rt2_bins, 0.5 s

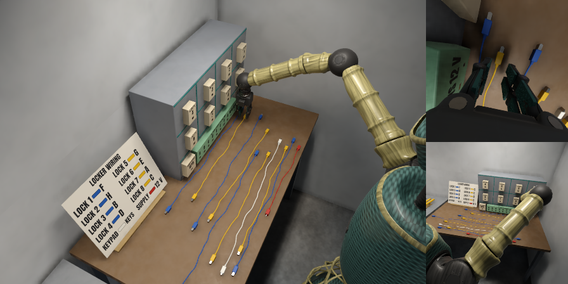R 875 -513 56, 1 -13 -99, -100 -9 0, 32. Base. Camera 295 818 1265, 36 -61 -71, -86 -51 0

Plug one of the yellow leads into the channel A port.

0 127 129 107 128 128 128 182 128 128 128
